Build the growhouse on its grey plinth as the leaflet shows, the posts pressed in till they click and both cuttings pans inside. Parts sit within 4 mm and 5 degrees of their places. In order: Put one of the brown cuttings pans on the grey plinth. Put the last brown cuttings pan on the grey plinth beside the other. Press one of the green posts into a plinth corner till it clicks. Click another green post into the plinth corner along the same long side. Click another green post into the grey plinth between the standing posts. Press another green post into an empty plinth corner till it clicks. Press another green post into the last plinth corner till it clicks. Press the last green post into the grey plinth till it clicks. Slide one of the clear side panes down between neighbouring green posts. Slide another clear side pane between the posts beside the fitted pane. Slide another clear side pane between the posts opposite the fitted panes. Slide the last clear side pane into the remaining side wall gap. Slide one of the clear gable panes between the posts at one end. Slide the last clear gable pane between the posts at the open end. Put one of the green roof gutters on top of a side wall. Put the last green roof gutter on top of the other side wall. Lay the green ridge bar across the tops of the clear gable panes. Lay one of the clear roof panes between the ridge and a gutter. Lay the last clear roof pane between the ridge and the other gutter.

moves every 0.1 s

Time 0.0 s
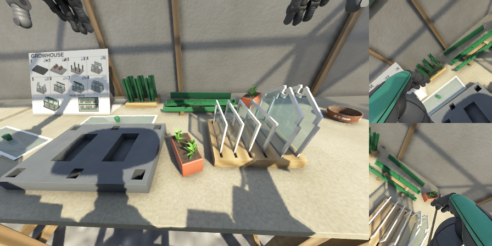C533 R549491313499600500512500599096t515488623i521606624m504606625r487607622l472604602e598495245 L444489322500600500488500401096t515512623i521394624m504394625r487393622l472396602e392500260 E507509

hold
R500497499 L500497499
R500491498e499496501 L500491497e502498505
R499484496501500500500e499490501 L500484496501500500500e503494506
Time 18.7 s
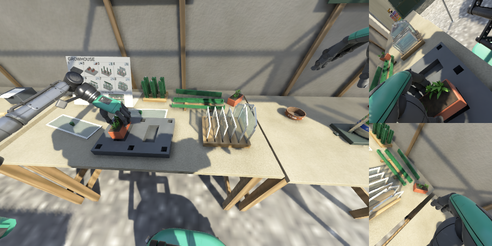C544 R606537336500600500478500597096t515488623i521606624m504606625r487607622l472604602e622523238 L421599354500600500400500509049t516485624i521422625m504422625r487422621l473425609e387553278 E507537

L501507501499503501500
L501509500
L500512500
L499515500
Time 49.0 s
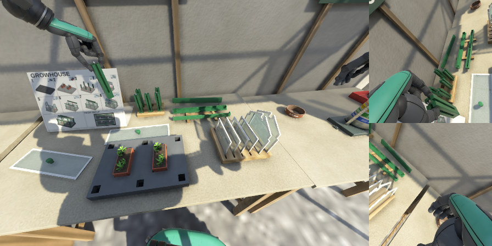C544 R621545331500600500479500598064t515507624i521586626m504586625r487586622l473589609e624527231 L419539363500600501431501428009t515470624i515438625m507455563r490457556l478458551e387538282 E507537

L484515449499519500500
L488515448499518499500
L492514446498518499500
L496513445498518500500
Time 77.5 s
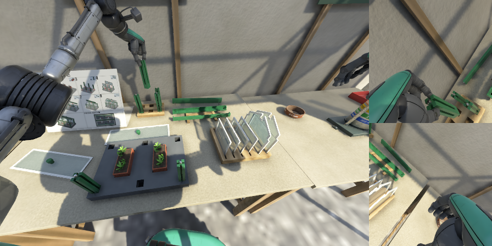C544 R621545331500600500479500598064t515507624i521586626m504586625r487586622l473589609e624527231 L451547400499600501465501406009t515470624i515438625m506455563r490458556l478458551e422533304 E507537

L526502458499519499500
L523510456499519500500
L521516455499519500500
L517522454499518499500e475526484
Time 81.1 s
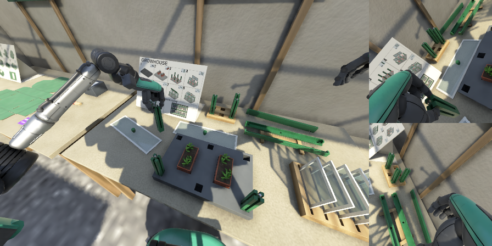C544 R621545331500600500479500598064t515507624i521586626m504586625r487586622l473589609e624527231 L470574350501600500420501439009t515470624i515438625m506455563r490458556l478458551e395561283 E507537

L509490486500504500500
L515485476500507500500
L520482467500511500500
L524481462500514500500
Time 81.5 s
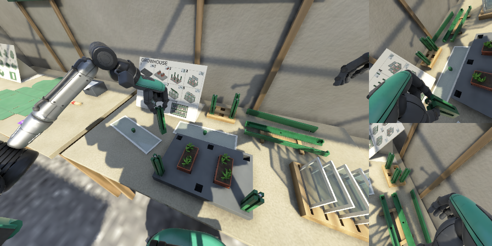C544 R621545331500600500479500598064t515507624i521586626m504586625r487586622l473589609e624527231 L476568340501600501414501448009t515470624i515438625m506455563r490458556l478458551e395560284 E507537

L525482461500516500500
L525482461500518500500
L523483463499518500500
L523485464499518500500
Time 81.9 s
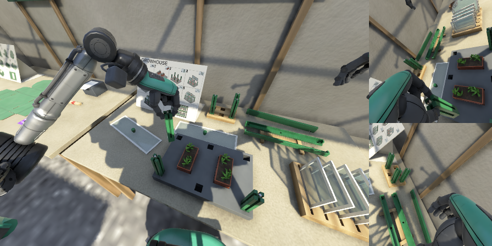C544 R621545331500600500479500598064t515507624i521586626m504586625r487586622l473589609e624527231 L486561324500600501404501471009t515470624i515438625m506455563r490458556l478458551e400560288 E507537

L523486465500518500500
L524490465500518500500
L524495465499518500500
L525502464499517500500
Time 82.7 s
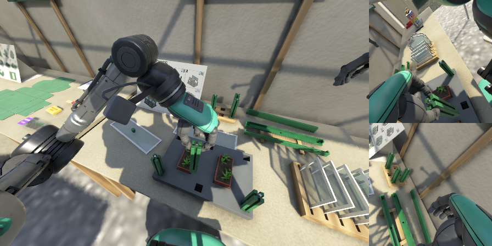C544 R621545331500600500479500598064t515507624i521586626m504586625r487586622l473589609e624527231 L506564293500600501403500523009t515470624i515438625m506455563r490458556l478458551e416564295 E507537

L511538482500514499500
L506532491500510499500
L502523496500506499500
L500512499
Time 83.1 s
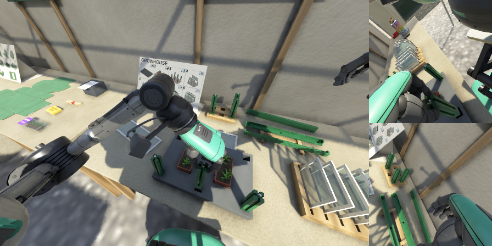C544 R621545331500600500479500598064t515507624i521586626m504586625r487586622l473589609e624527231 L509577288501600501407500538009t515470624i515438625m506455563r490458556l478458551e416571291 E507537

hold
hold
hold
hold
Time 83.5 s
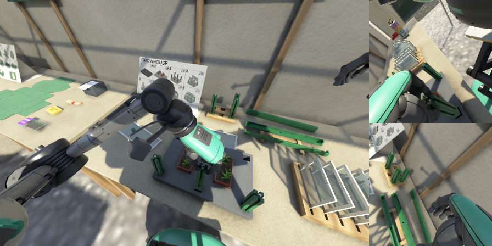C544 R621545331500600500479500598064t515507624i521586626m504586625r487586622l473589609e624527231 L509578288501600501407501538009t515470624i515438625m506455563r490458556l478458551e416571291 E507537

L499503500
L499507500499500500500
L500508499
L500508499
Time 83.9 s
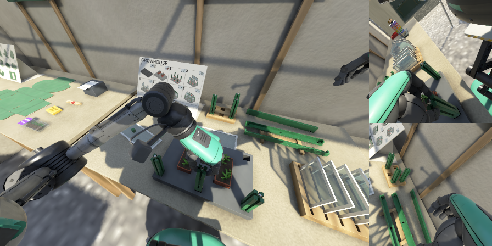C544 R621545331500600500479500598064t515507624i521586626m504586625r487586622l473589609e624527231 L509581288501600500407501538009t515470624i515438625m506455563r490458556l478458551e415572290 E507537

L500508500
L500507500
hold
hold
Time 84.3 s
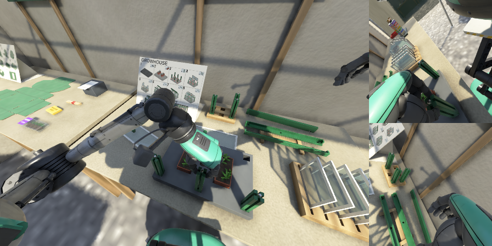C544 R621545331500600500479500598064t515507624i521586626m504586625r487586622l473589609e624527231 L509584288501600500407501538009t515470624i515438625m506455563r490458556l478458551e414573289 E507537

hold
hold
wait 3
L499505500499500498500t503469487i506529486m500500501r500499500
L499510500498500497500t505458478i508540477
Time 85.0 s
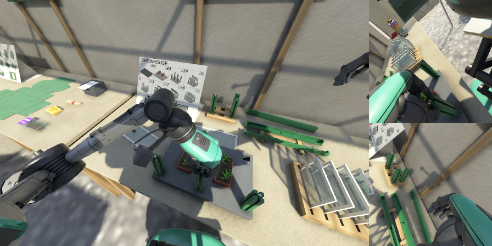C544 R621545331500600500479500598064t515507624i521586626m504586625r487586622l473589609e624527231 L509584288502600499408502538009t515470624i515438625m506455563r490457556l478458551e413574288 E507537

L498514500498500497500i509540476
L499515500499500497500t506458478i509541476
L500516500i509541475m500500499
L499518500t506460479i509542475
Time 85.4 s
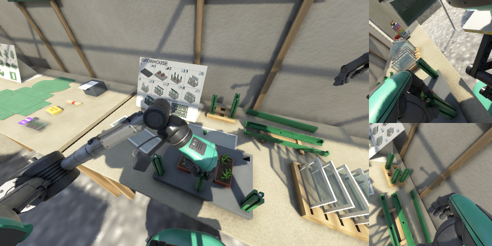C544 R621545331500600500479500598064t515507624i521586626m504586625r487586622l473589609e624527231 L509589289507600498408507538007t515468623i515437625m506455563r490457556l478458551e411576285 E507537

L500518500
hold
hold
hold
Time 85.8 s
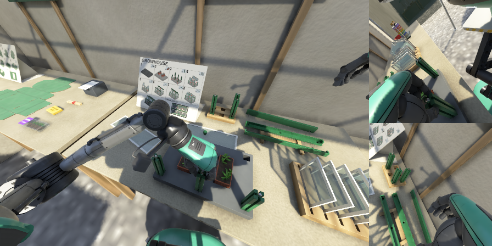C544 R621545331500600500479500598064t515507624i521586626m504586625r487586622l473589609e625527231 L509589289507600498408507538006t515467623i515437624m506455562r490457556l478458551e410577285 E507537

L501511499
L501505499
L501500499
L501496499
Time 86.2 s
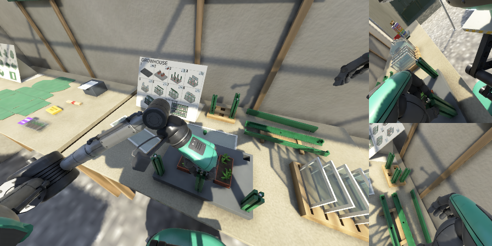C544 R621545331500600500479500598064t515507624i521586626m504586625r487586622l473589609e624527231 L509588288506600498408507538007t515468623i515437625m506455562r490457556l478458551e410576285 E507537

L501496499
hold
hold
hold
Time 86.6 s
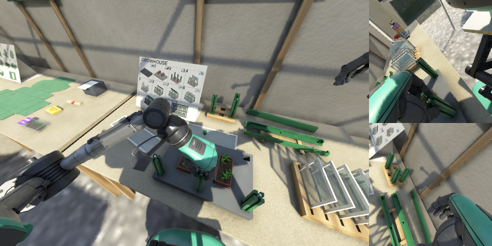C544 R621545331500600500479500598064t515507624i521586626m504586625r487586622l473589609e624527230 L509588288506600497408506538007t515468623i515437625m506455562r490457556l478458551e411576285 E507537

hold
Rt500498500i500503500m500495498r500499500
Rt500492500i498510500m500481490r500484496l501492501
Rt500486500i496515499m501462470r501461478l504468496
Rt500484499i495515498m502465456r502459459l507451474
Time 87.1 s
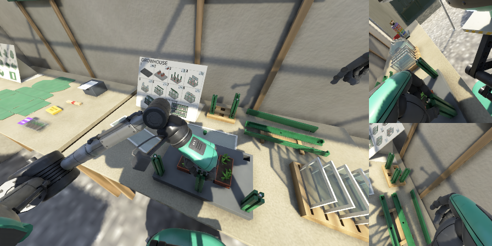C544 R621545331500600500479500598066t515496625i518599625m505555604r488556608l475566609e624527230 L509588288506600497408506538007t515468623i515437625m506455562r490457556l478458551e411576285 E507537

Rt500489498m502480462r503472455l505461455
Ri498504499m501495480r502491470l503484460
Rm500499493l500500476
Rm500500498l500501493
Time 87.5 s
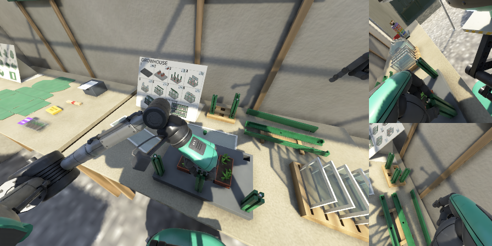C544 R621545331500600500479500598072t515488623i515606624m506543575r490539569l479538562e624527230 L509588288506600497408506538007t515468623i515437625m506455562r490457556l478458551e411576285 E507537

R499500500t500507501i500497501r500501496l500501496 Lt504468485i507534484
R495501506t500513502i500492502 Lt501489497i502512497
R489502514500501500500t500516501i500489501 L500495499t500501500i500499500
R480507525500504500500t500513500i500487500 L500489500i500498500
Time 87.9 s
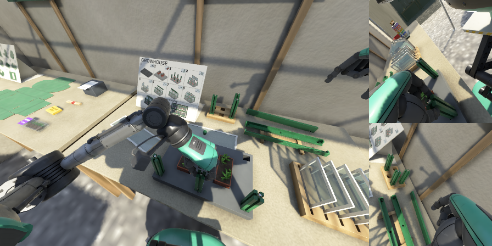C544 R618546335500600500480500598052t515503625i515595626m506544574r490540566l479539560e624527233 L509587288506600497408506538011t515471624i515436625m506455562r490457556l478458551e411576285 E507537

R473512534500508500500t500511500i500489500 L499480500t500500499i500498499
R469515539500511500500t500511500i500488500 L494473504500498500500t500500499i500498499
R469517541500513500500t500514500i500487500 L487470509500495501500t500506500i500495500m500501502r500501501l500501501
R470518543500514500500t500512500i500488500 L475473517500491501500m500501506r500500503
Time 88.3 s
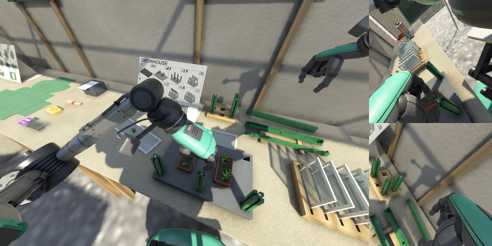C544 R605552352500600499496501600029t515517625i515579625m506544574r490540566l479539560e620526246 L505576291506600498406506533015t515474623i515432625m506456563r490458557l478459551e411572288 E507537

R470518544501515500500t500504500i500492500e481493539 L464477524500488500500t500505501r500502506l501502505
R470518543501516499500t500503499i500495499m500500499r500500499e477493540 L457481528500485500500m500500506r500501504l501501504
R470517542501517499500t500499500i500498500m500500499r499500500 L456483529500484501500m500500506r500503504l501502504
R469521540501516500500m500500501 L456485529500483501500r500502503l500500504
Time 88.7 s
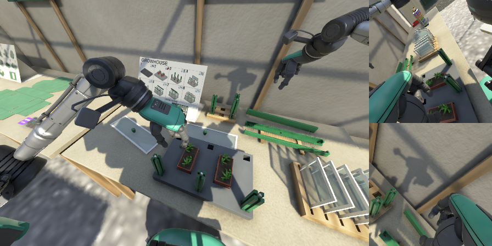C544 R593560371500600499519501598023t515521624i515573625m506543574r490540566l479539560e611524263 L488568303506600499401506511019t515477624i515430625m507456572r490460562l479461556e397566282 E507537

R468522539501515500500t501507499i501492499m500500499r500500499l500500499 L457486529500482501500m500501503r500501503
R466524536500513500500t500502500i500499500m500500501r501500500l501500500 L458487528500481501500m500500502l501500502
R464524533500511499500t500504500i500497500m500501500l501500500 L458488527500481501500r500499502l501500501
R464525530501508499500t500511498i500490498m500500498r500500498l500500498 L459488526500482501500
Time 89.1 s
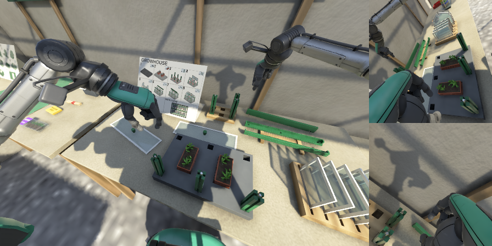C544 R578571386500600499536501593017t515525624i516570625m506544574r491540566l479539559e595526279 L469563316505600501401505484019t515477624i515430625m507456574r490460565l479461559e385558273 E507537

R466524528t500503500i500497500m499500500r499500500l499500500 L460488525500482502500
R475520521t499496501i499503501m500500501l500500501 L460488524500482502500
R484515513500501500500 L460488524500481501500
R493507506r500500501 L460488524500481501500
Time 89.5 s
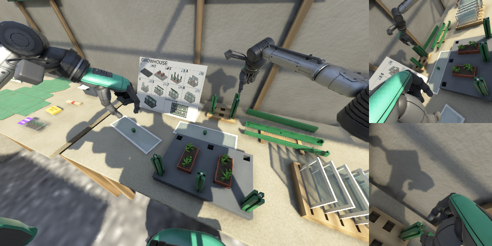C544 R569579394500600499539501592018t515524625i515570626m506544574r490540566l479539560e580530288 L452558326504600501410504457019t515477624i515430625m507456574r490460566l479461559e378551265 E507537

Rt500499500i500501500 L460488525500482501500
R500499500 L459488525500482501500
L459488526500481501500
L457487527500481501500
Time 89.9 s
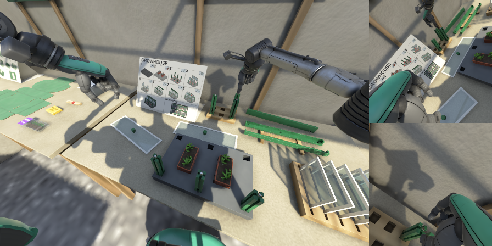C544 R568579394500600499539501592018t515524625i515570626m506544574r490540566l479539560e579531289 L434553338502600501425502434019t515477624i515430625m507456574r490460566l479461559e375546261 E507537

L456486528500482501500
L455486528500483501500
L456487528500484501500
L457487528500485501500
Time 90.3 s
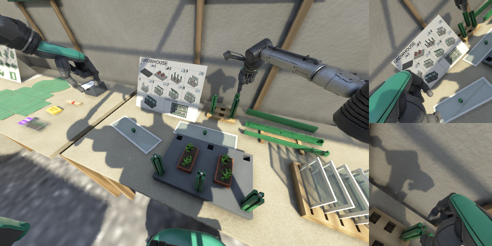C544 R568579394500600499539501592018t515524625i515570626m506544574r490540566l479539560e579531288 L415547350502600501443502418019t515477624i515430625m507456574r490460566l479461559e376544264 E507537

L460487526500487501500
L470490520500491501500
L480493514500495501500
L490496507
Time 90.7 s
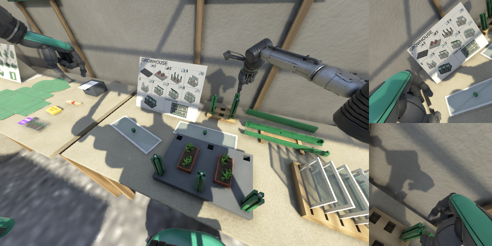C544 R569579394500600499539501592018t515524625i515570626m506544574r490540566l479539560e579531288 L403543358501600500453501412019t515477624i515430625m507456574r490460566l479461559e379544270 E507537

L497499502500499501500
L500500500
hold
R500501500
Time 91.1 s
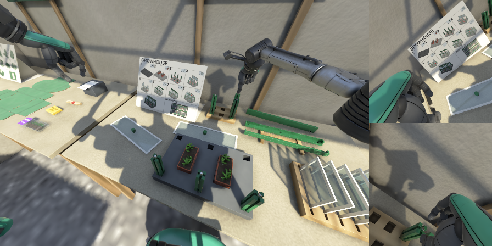C544 R569579394500600499539501592018t515524625i515570626m506544574r490540566l479539560e579531288 L403543358500600500454500411019t515477624i515430625m507456574r490460566l479461559e380544271 E507537

R502506499501499500500
R503512499501499501500
R503515499e503503499
R501516500
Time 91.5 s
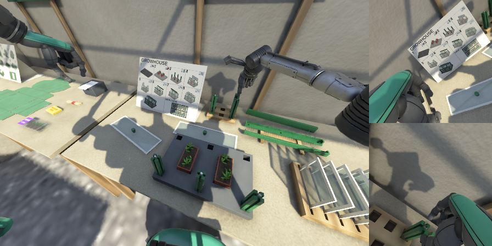C544 R569584394499600500538500593018t515524625i515570626m506544574r490540566l479539560e580532288 L403543358500600500454500411019t515477624i515430625m507456574r490460566l479461559e380544271 E507537

R500515500
R499515500
R500508500
hold
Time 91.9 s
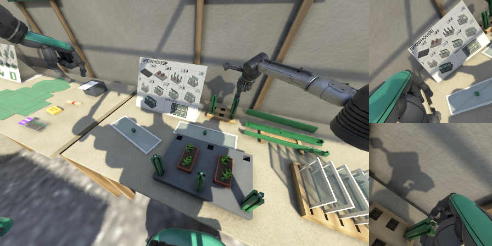C544 R569589394499600500538500593018t515524625i515570626m506544574r490540566l479539560e580534288 L403544358500600500454500411019t515477624i515430625m507456574r490460566l479461559e380544271 E507537

hold
R500500499t501504500i500497500
Rt501506500i500494500
hold
Rt500505500i500494500
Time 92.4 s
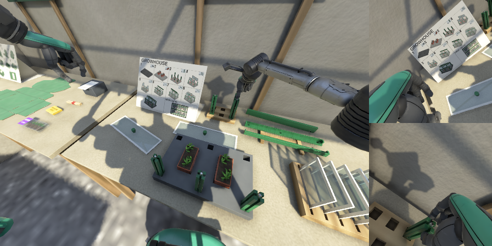C544 R569589394499600500538500593011t515528625i515566626m506544574r490540566l479539560e580534288 L403544358500600500454500411019t515477624i515430625m507456574r490460566l479461559e380544271 E507537

Rt499500500
Rt500506498i501494498m500500499r500500499l500500499
Rt501512496i502489496m500500497r500500497l500500497
Rt502516495i502486495l501500497
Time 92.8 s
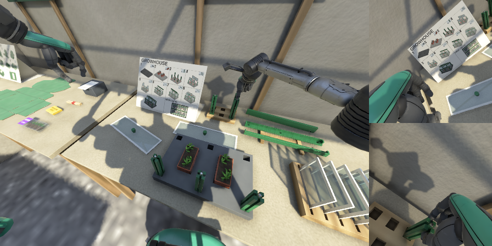C544 R569589394499600500538500593009t515529624i516563625m506544573r490540565l479539559e580535288 L403544358500600500454500411019t515477624i515430625m507456574r490460566l479461559e380544271 E507537

Rm500500497r500500497
Rt502515496i502485496m500500497r500500497l501501497
Ri502485495m500500497
Rt501516495m500500497r500500497l500500498
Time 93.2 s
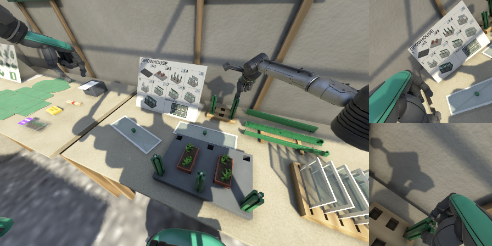C544 R569589394499600500538500593009t515530624i515563625m506544569r490540561l479540555e580535288 L403544358500600500454500411019t515477624i515430625m507456574r490460566l479461559e380544271 E507537

Rm500500497r500501497l500500498
R500498500
R500490500m500500497r500501498l500501498
R500481500
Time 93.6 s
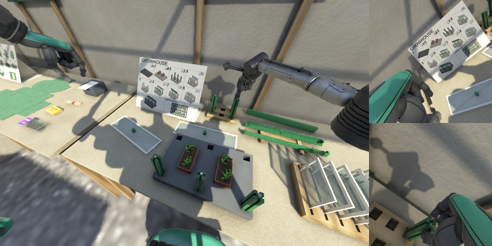C544 R569588394499600500538500593009t515530624i515563625m507544566r490541558l479540553e580534288 L403544358500600500454500411019t515477624i515430625m507456574r490460566l479461559e380544271 E507537

R500474499m500500497r500501498 L500499499
R499468499
R498459499t502517494i503483494m500501498r500501499l500501499
R497451499t502519493i503481493r499501499
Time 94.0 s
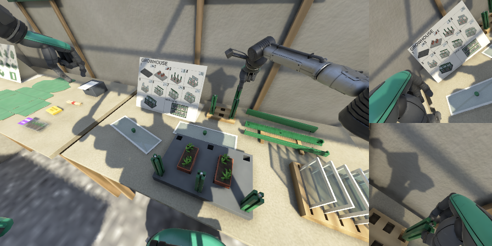C544 R569574394499600500538500593009t515530624i515563625m507545563r490542557l478541552e580529288 L403543358500600500454500411019t515477624i515430625m507456574r490460566l479461559e380544271 E507537

R493446498t502519494
R489446497r500501499e487474501
R481449495e484473501
R472455492
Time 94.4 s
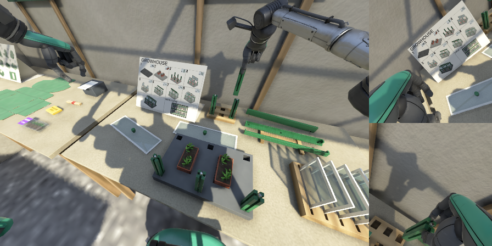C544 R564552393499600500538500593009t515530624i515563625m507545562r490543556l478542551e575518288 L403543358500600500454500411019t515477624i515430625m507456574r490460566l479461559e380544271 E507537

R460468488
R453483484500500499500
R451494479
R452501473
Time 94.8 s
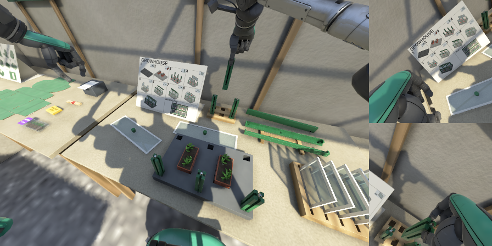C544 R545543387500600501538500593009t515530624i515563625m507545562r490543556l478542551e572513288 L403543358500600500454500411019t515477624i515430625m507456574r490460566l479461559e380544271 E507537

R455505468e505494497
R458507465e506492495
R459509463e503496498
R459511463e499499500
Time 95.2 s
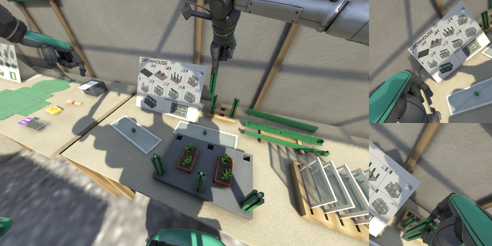C544 R526546372500600501538499593009t515530624i515563625m507545562r490543556l478542551e574511286 L403543358500600500454500411019t515477624i515430625m507456574r490460566l479461559e380544271 E507537

R459513464e495499501 Le498497497
R459515465e491500503
R460518466e488501504
R462522467
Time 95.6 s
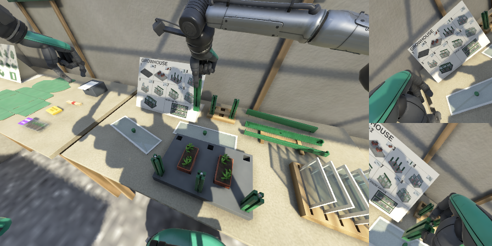C544 R509553358500600501538499593009t515530624i515563625m507545562r490543556l478542551e571511287 L403544358500600500454500411019t515477624i515430625m507456574r490460566l479461559e379543270 E507537

R464529469
R467535473
R474540479
R482542484e488515506
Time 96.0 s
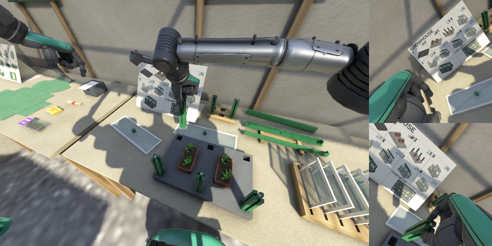C544 R495568346500600501538500593009t515530624i515563625m507545562r490543556l478542551e565516290 L403544358500600500454500411019t515477624i515430625m507456574r490460566l479461559e379543270 E507537

R489534491e492512504
R495524495e495509503
R498512498
hold
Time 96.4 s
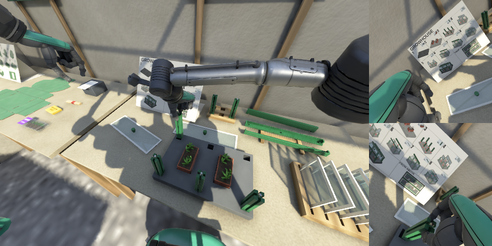C544 R492578343500600500538500593009t515530624i515563625m507545562r490543556l478542551e562520291 L403543358500600500454500411019t515477624i515430625m507456574r490460566l479461559e379543270 E507537

R500499500
hold
hold
R500500501501501500500
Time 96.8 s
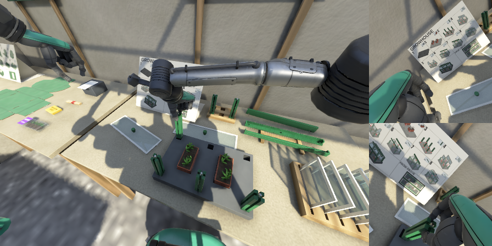C544 R491578344500600500538500593009t515530624i515563625m507545562r490543556l478542551e562520292 L403543358500600500454500411019t515477624i515430625m507456574r490460566l479461559e379543270 E507537

R499502502501502501500
R499506501501501501500
R500510500
R500511500
